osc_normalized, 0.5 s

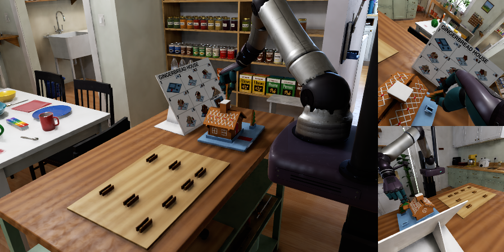R 540 -400 187, -1 10 -99, 100 5 0, 3, tips 15 35 124, 24 51 126, 6 54 125, -10 38 59, -21 41 54. Base. Camera -75 803 629, 52 -75 -41, -83 -55 -4

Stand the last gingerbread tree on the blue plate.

[-0.015, -0.101, -0.434, -0.022, -0.006, 0.012, 1.00, 0.000, 0.000, 0.000, 0.000, 0.000, 0.000, 0.000, 0.000, 0.000, 0.000, 0.000, 0.000, 0.000, 0.000, 0.000, 0.000, 0.000, 0.000]
